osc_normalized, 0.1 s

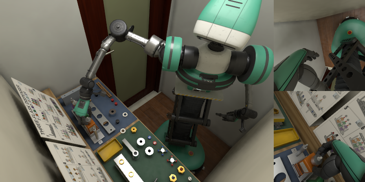R 315 -617 1004, 0 1 -100, 99 -17 -1, 34, tips 15 22 124, 24 71 125, 6 71 125, -10 40 66, -21 39 59. L 25 209 834, -37 -74 -56, 25 -66 71, 96, tips 15 12 123, 21 -106 124, 4 -106 125, -13 -107 122, -28 -104 102. Base. Camera 766 -238 1846, -64 -13 -76, -19 98 0

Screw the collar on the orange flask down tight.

[0.003, -0.004, -0.002, -0.002, 0.001, 0.215, 0.48, 0.000, 0.000, 0.000, 0.000, 0.000, 0.000, 0.000, 0.000, 0.000, 0.000, 0.000, 0.000, 0.000, 0.000, 0.000, 0.000, 0.000, 0.000, 0.000, 0.000, 0.000, -1.00, 0.000, 0.000, 0.000, 0.000, 0.000, 0.000, 0.000, 0.000, 0.000, 0.000, 0.000, 0.000, 0.000, 0.000, 0.000, 0.000, 0.000, 0.000]
